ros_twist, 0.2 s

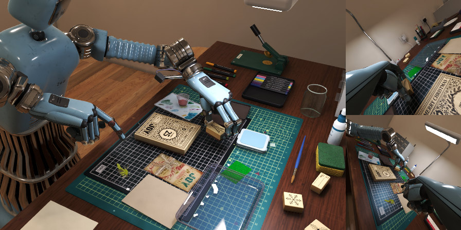R 529 -203 117, 0 0 -100, 82 57 0, 0, tips 34 119 86, 31 166 127, 6 62 69, -9 58 64, -21 58 57. L 744 75 55, 10 -4 -99, -94 32 -10, 54, tips 16 -55 128, 25 -125 128, 7 -125 128, -9 -62 60, -22 -62 52. Camera 993 -656 631, -39 72 -57, 88 48 2

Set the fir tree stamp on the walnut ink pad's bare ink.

right_twist: {linear: {x: 0.001, y: 0.003, z: 0.000}, angular: {x: 0.00, y: 0.00, z: 0.00}}
right_gripper: {position: 0.000}
right_thumb: {thumb_x: 0.000, thumb_y: 0.000, thumb_z: 0.000}
right_index: {index_x: 0.000, index_y: 0.000, index_z: 0.000}
right_middle: {middle_x: 0.000, middle_y: 0.000, middle_z: 0.000}
right_ring: {ring_x: 0.000, ring_y: 0.000, ring_z: 0.000}
right_little: {little_x: 0.000, little_y: 0.000, little_z: 0.000}
left_twist: {linear: {x: -0.034, y: 0.184, z: 0.039}, angular: {x: 0.00, y: 0.01, z: 0.62}}
left_gripper: {position: 0.039}
left_thumb: {thumb_x: 0.000, thumb_y: 0.000, thumb_z: 0.000}
left_index: {index_x: 0.000, index_y: 0.000, index_z: 0.000}
left_middle: {middle_x: 0.000, middle_y: 0.000, middle_z: 0.000}
left_ring: {ring_x: -0.002, ring_y: -0.006, ring_z: -0.007}
left_little: {little_x: 0.000, little_y: -0.005, little_z: -0.006}
